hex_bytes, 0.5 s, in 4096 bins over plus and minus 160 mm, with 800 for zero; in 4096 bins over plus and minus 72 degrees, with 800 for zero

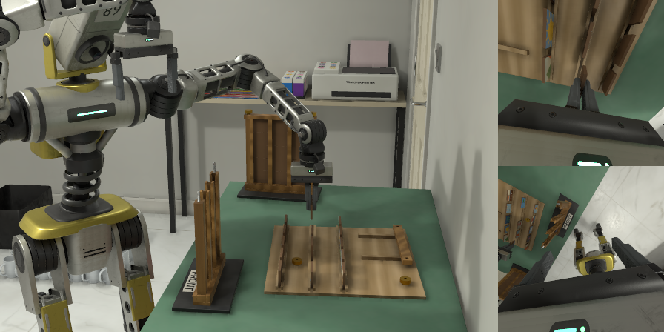R -216 273 1400, 0 100 0, -81 0 -58, 110. L 163 669 1755, 1 100 -1, -100 1 9, 5. Base. Camera 762, 0 30 95, 100 1 0

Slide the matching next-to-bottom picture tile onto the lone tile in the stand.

800800800800800800000BF4A254A77F87FF80CF35800800800
